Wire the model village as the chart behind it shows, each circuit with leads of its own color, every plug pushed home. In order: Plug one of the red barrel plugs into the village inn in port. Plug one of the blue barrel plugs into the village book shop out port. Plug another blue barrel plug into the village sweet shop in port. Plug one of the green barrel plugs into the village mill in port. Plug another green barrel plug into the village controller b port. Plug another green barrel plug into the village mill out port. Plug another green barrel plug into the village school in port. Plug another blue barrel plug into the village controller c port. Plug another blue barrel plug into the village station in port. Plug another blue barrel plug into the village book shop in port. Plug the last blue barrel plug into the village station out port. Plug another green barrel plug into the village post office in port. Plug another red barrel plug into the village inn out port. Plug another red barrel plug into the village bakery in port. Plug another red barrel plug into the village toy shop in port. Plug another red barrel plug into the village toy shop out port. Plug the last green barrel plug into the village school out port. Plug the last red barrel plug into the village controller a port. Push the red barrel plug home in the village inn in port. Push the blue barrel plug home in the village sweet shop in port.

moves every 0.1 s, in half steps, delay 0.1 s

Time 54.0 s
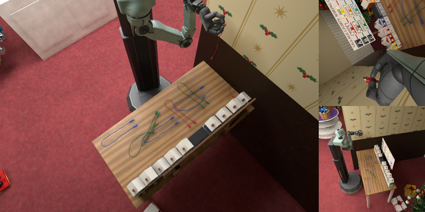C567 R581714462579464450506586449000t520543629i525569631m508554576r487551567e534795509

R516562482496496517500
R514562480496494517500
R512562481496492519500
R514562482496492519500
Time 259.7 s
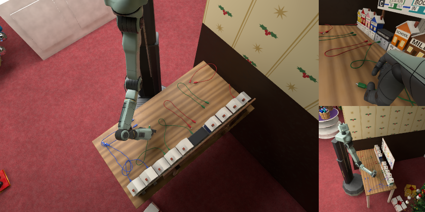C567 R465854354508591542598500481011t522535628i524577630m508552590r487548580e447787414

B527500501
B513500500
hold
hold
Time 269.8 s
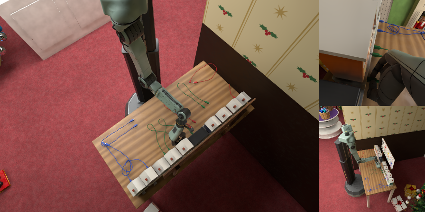C567 R523862334535590473414520453000t519542628i525568631m508554576r487551567e468793428

R508500490
R510500489
hold
hold
R505498495t503509497i502490495
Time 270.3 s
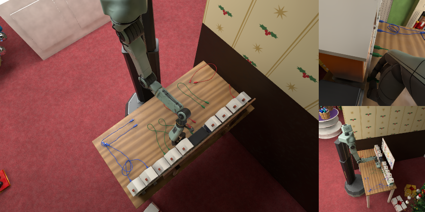C567 R523862334535590473414520453000t518542628i525568631m508554576r487551567e469793427

R500498500t500501500i500499500
R500500502t500499500i500501500
R500498500
R499492502t500498500i500501500
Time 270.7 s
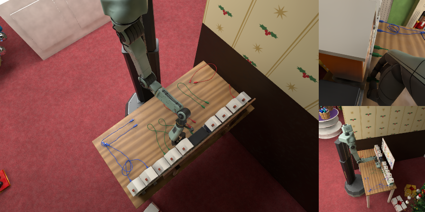C567 R523862334536589473414520453002t518541628i524569632m508554576r487551567e468794428

R495484503i500501499
R487472507t500495500i499505499m500500501r500500501
R476462510502498501500t502494501i499508499m500499506r500498506
R457464508506494507500t503496500m500499507r500499506
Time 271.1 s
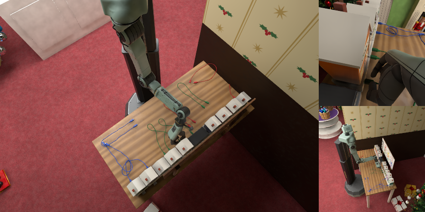C567 R520856335535590474414520453009t519536628i524574631m508554577r487551569e465794430

R434472501511490510500t503499500m500500507r500499506
R412486494516486515500t502501500i500501500m500500507r500499506
R395496490521484518500i500499500m500500506r500499505
R388500487522482522500m500499505r500499504
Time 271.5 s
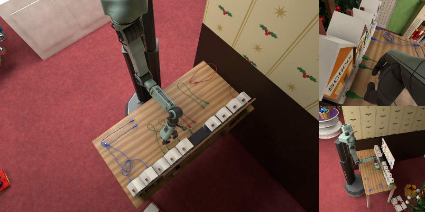C567 R501852335528595488417518446011t522535629i523578631m508553587r487549577e460795433

R386502488522480524500
R384502488522480524500
R384502486520480524500r500500501
R386504488519480526500
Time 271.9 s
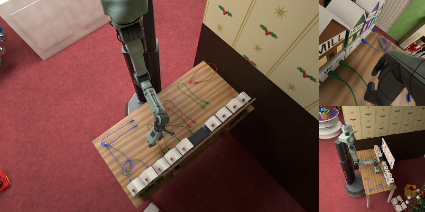C567 R478853334515599506423515437010t522536629i523577631m508552589r487549579e459795433

R387504490517482529500
R386504488517482529500
R386504488517480529500
R386504488515480529500
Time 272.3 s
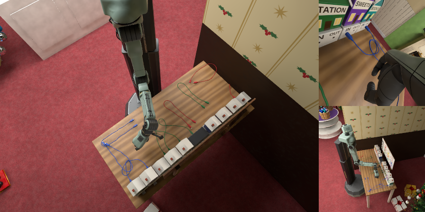C567 R452854332493598520431510428010t522536629i523577631m508552589r487549580e458795430

R387506490513480530500
R387506490513480530500
R389504489511480530500
R389504489511480530500
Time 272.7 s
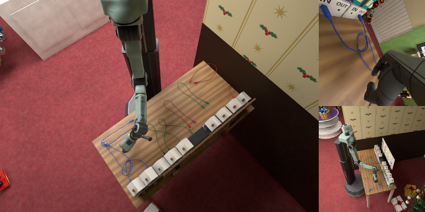C567 R423854330467590529443505418010t522536629i523577631m508552589r487549580e455794426

R389506491511480530500
R395506492509480531500
R406506493506482527500
R431504494503486520500
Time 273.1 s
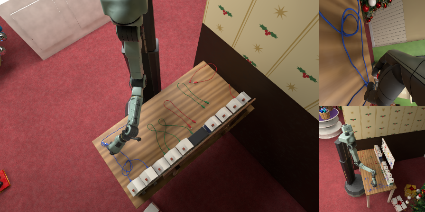C567 R398855329445578530454502411010t522536629i523577631m508552589r487549580e453794424

R458502496501492514500
R481500496500496508500
hold
hold
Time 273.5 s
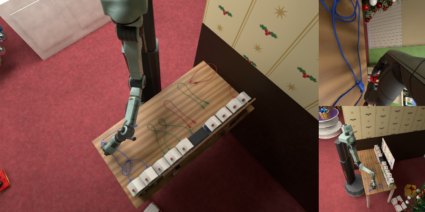C567 R392855328440574529457500410010t522536629i523577631m508552589r487549580e452794424

hold
hold
R507512503500502500500
R514524507500504500500
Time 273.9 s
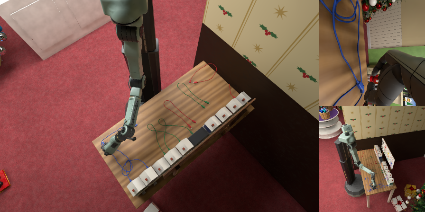C567 R393856328440574529457500410010t522536629i523577631m508552589r487549580e452794424

R518536508500506500500
R514542509500508500500
R504538507
R489530507
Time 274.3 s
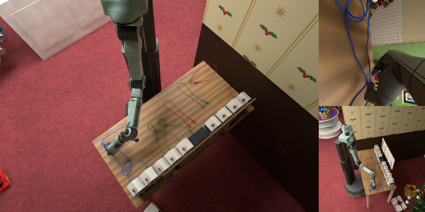C567 R396864330441574531453500412010t522536629i523577631m508552589r487549580e453793422

R475516508
R469504509500500500500
R475500508
R485500506
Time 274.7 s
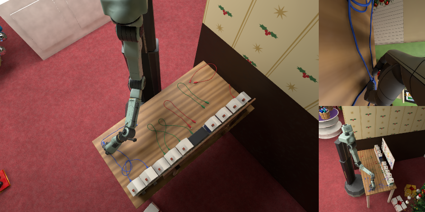C567 R390867332441574532452500412010t522536629i523577631m508552589r487549580e452793421

R492500502
R496500501
hold
hold
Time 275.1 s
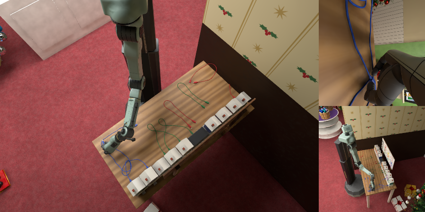C567 R389867332441574532453500412010t522536629i523577631m508552589r487549580e451793422

Rt500501500i500498500
Rt500504500i500495500
Ri501495500
Ri501495500
Rt501502500i501495500
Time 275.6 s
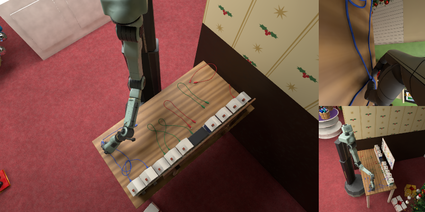C567 R389867332441574532453500412005t522539629i524572631m508552589r487549580e451793422

Rt500502500i500495500
Rt500502500i500497500
Rt501505498i501494497m500500499r500500499
Rt502512494i503487493m500500496r500500496
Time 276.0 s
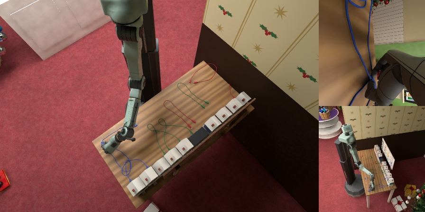C567 R389867332441574532453500412002t522540629i524569632m508552589r487549580e451793422

Rt503518490i504482489
Rt502517491m500500496r500500496
R500494500m500500496r500500497
R500484500i504482489m500500496r500500497
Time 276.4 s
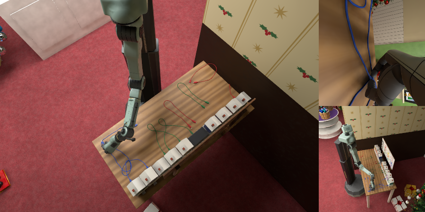C567 R389867332441574532453500412000t522541628i524568631m508552585r487549576e451793422

R502470500m500500496r500500497
R504458501502498500500t503518491m500500496r500501497
R521450503509492494500
R541450507516486488500m500500497r500501497
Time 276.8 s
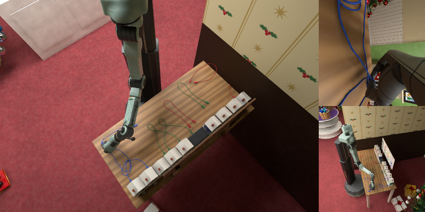C567 R389861332441574531453500412000t522541629i524568631m508552580r487549572e452794424

R566456509523474484500
R589464512530464479500m500501498r500501497
R602474515533456476500
R609482517533452474500
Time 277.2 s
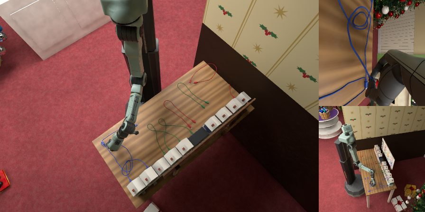C567 R403851334444576533472520406000t522541629i524568631m508553577r487550569e453794429

R607488518531450474500
R605494516527448473500
R603498517522446472500
R601500519520444473500
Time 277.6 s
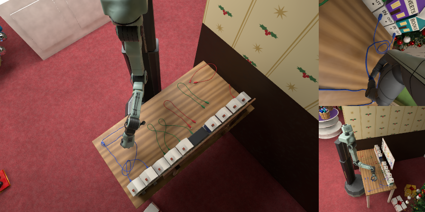C567 R427848338446579528515542410000t522541629i524568631m508553576r487551568e455795433

R599502520516444474500
R599504518512442473500
R597504518508442471500
R595506521504442472500
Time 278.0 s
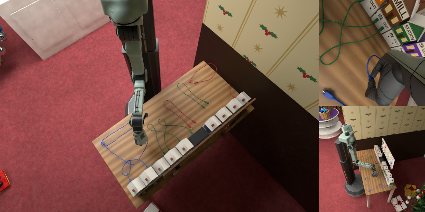C567 R449848341452586514558544432000t522541629i524568631m508553576r487551568e455795435

R593508519500442473500
R593506519496442472500
R591506520493442471500
R591504520491444469500
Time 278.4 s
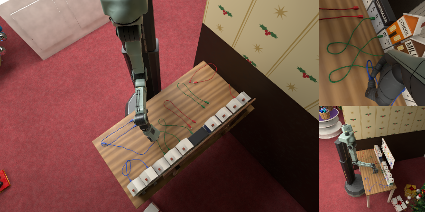C567 R471850344467594495589530466000t522541629i524568631m508553576r487551568e455795438

R589502518486446468500
R589500518482446467500
R587500519480446468500
R587500519478448466500
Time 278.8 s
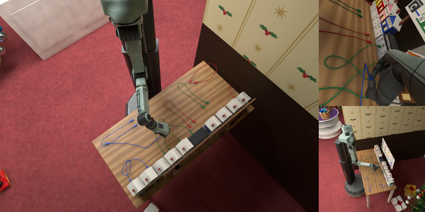C567 R492850348494597476600507505000t522541629i524568631m508553576r487551568e455795440

R586500517475452465500
R584500515473454463500
R578502510473460465500
R572502501477468471500
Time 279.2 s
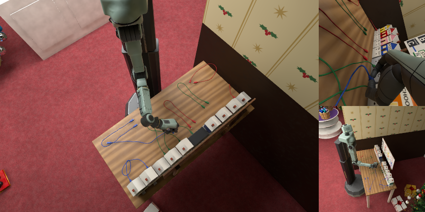C567 R512849351529588462590489542000t522541629i524568631m508553576r487551568e456795440

R559504488483478479500
R542504480491488488500
R526504479
R515502486
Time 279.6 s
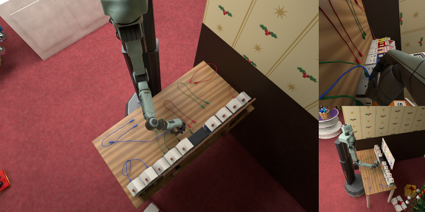C567 R526849349549576458579482559000t522541629i524568631m508553576r487551568e457795434

R506500492
hold
hold
hold
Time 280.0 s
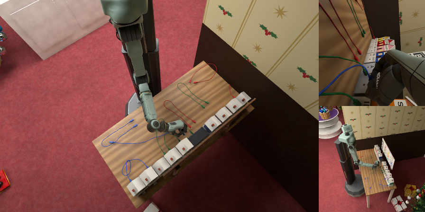C567 R528850347549576458578482559000t522541629i524568631m508553576r487551568e458795431

hold
hold
hold
hold
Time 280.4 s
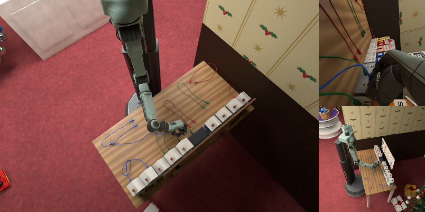C567 R528850347549576458578482559000t522541629i524568631m508553576r487551568e458795431

hold
R503514503
R506528509
R509536512
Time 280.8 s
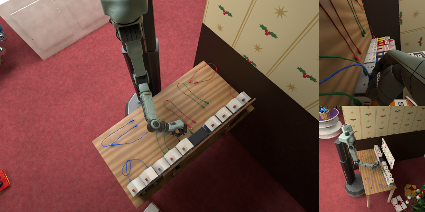C567 R529851347549576458578482559000t522541629i524568631m508553576r487551568e458795431

R511538512
R514534505
R514524499
R515514492
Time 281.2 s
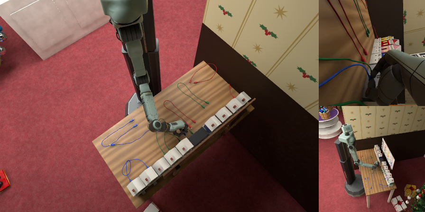C567 R531860349549576458578482559000t522541629i524568631m508553576r487551568e458795430

R513506487
R511502487
R508500490
R506498490
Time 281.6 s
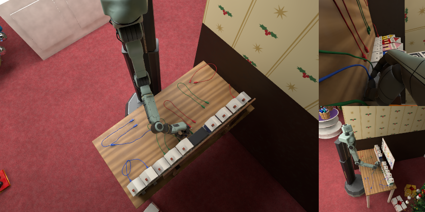C567 R534861347549576458578482559000t522541629i524568631m508553576r487551568e460794427

R506498490
R506500492
R506500492
hold
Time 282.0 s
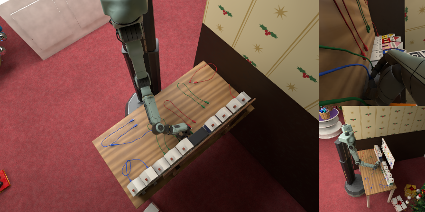C567 R535861345549576458578482559000t522541629i524568631m508553576r487551568e460794425

R504498493
hold
hold
R506500490
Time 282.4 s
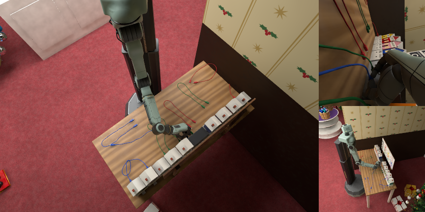C567 R536861345549576458578482559000t523541629i524568631m508553576r487551568e460794425

R509498488
R510498483
R512498481
R513498478
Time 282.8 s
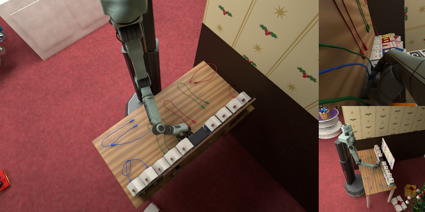C567 R536861344550576458578482559000t524541629i524568631m508553576r487551568e461793424

R514500480
hold
hold
R504500491t500509496i502491495
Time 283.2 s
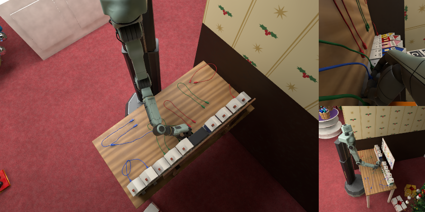C567 R537861343550576459578482560001t525541628i524568631m508553576r487551568e461793422

R500500498t500500499i500499500
R500500500t500499500i500501500
R500498500t500499500
R496494501t500499500i500501500
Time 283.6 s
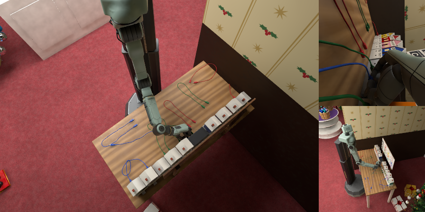C567 R537861343550576458578482559002t524540628i524568631m508553576r487551568e461793423

R491488506t500499500i500501500
R484476512502502501500t500497500i499503499
R477468514503504503500
R462468511504510507500t499499500i499504499m500499506r500498505
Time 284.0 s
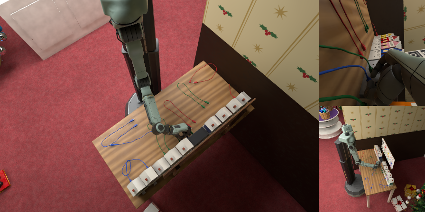C567 R535858344549577458579482559005t525538628i524570631m508553576r487551568e460794426

R444474507509520512500t499501500i500503500m500500507r500497507
R426484501513532522500t498502500m500500507r500498509
R414494492517542527500m499500507r500500507
R406498485517550527500m499499506
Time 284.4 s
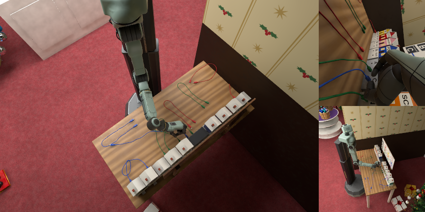C567 R522852346534584457588487545007t523538628i524574630m508553583r487548575e457795435

R404500484515554527500r500500503
R402502484512554526500m500500502
R399504483512556524500
R397504481507558523500i500499500
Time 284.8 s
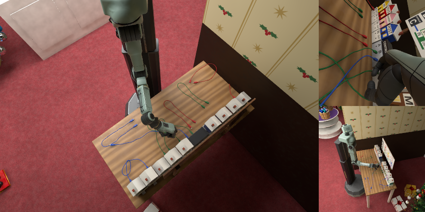C567 R499852343501592461600502507006t522539628i524575631m508552589r487548580e455795443

R395504482505558521500
R393504484501558520500
R393504482499560521500
R391504483496558519500
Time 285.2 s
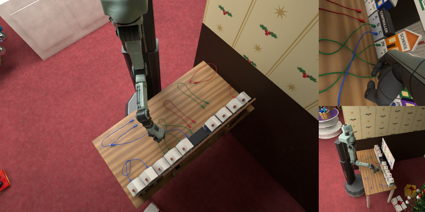C567 R475853340472592472592517464006t522539628i524574631m508552589r487548580e455795448

R391504481492556516500
R391506481487556515500
R389506481485554516500
R389504483483552514500
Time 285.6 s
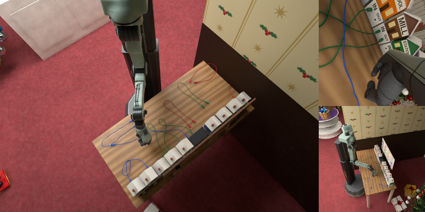C567 R450854336453587485565523428006t522539628i524574631m508552589r487548580e455795450

R389504483481548515500
R389506483479546515500
R389506483477544514500
R397504483474538512500
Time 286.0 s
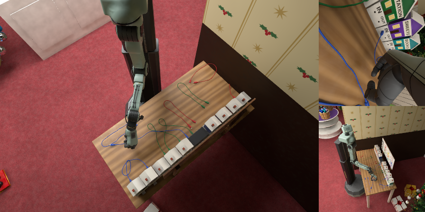C567 R424855333441580494531516406006t522539628i524574631m508552589r487548580e456795448

R410504486478530511500
R434504491483520508500
R459502493489512507500
R481500496495506505500
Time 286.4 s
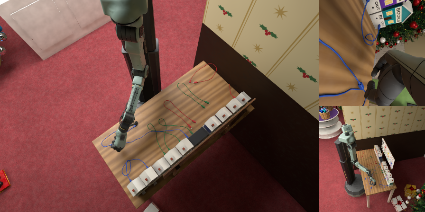C567 R404855331435576497508502400006t522539628i524574631m508552589r487548580e456795445

hold
hold
hold
R502514500498502500500t500497500i499503500
